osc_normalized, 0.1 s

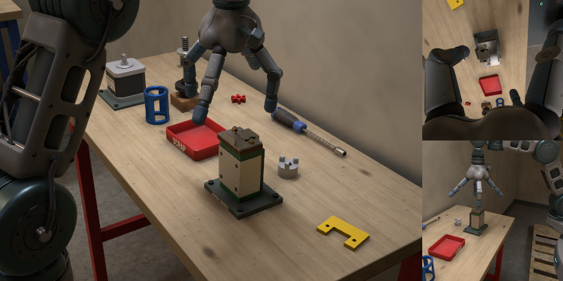R 589 52 1020, 0 0 -100, -57 82 0, 128, tips 0 -73 158, 124 0 138, 0 74 158, -124 0 138. Camera 147 -634 1396, 44 75 -50, 86 -51 -1

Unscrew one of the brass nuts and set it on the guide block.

[0.002, 0.001, -0.014, 0.000, 0.001, -0.155, -0.35, 0.000, 0.022, 0.001, 0.000, 0.000, 0.000, 0.000, -0.014, 0.001, 0.000, 0.000, 0.000]
